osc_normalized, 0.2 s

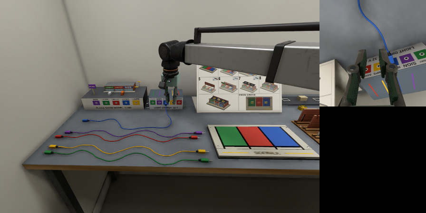R 647 -696 93, -2 -8 -100, 95 -33 0, 22. Base. Camera 660 -56 421, 6 -87 -49, -100 -5 -3

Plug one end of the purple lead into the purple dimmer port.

[-0.082, 0.098, -0.001, -0.002, -0.001, -0.225, 0.54, 0.000, 0.000, 0.000]
